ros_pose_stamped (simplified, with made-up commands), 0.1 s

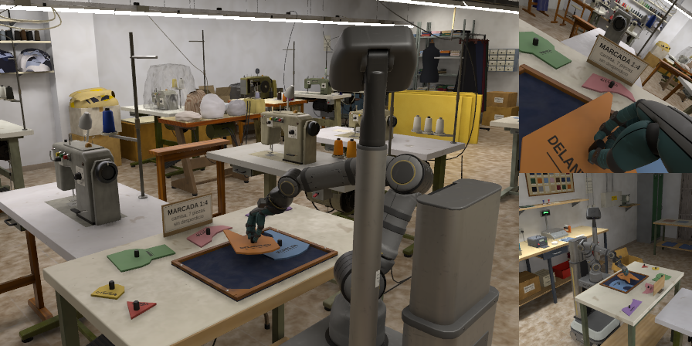R 423 -3 908, 6 25 -97, 97 -23 0, 6, tips 13 30 105, 19 51 104, 3 47 101. Base. Camera -521 868 1428, 70 -67 -25, -69 -72 -1
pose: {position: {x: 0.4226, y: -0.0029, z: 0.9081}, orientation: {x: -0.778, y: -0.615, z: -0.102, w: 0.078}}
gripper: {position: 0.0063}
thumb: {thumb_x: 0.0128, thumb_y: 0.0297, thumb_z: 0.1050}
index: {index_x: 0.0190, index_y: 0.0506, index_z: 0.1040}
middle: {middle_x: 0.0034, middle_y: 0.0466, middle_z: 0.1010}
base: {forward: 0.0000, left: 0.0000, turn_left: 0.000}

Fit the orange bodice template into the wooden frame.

pose: {position: {x: 0.4209, y: 0.0654, z: 0.9085}, orientation: {x: -0.690, y: -0.712, z: -0.094, w: 0.095}}
gripper: {position: 0.0000}
thumb: {thumb_x: 0.0128, thumb_y: 0.0398, thumb_z: 0.1020}
index: {index_x: 0.0182, index_y: 0.0448, index_z: 0.1020}
middle: {middle_x: 0.0037, middle_y: 0.0427, middle_z: 0.0995}
base: {forward: 0.0000, left: -0.0002, turn_left: 0.000}
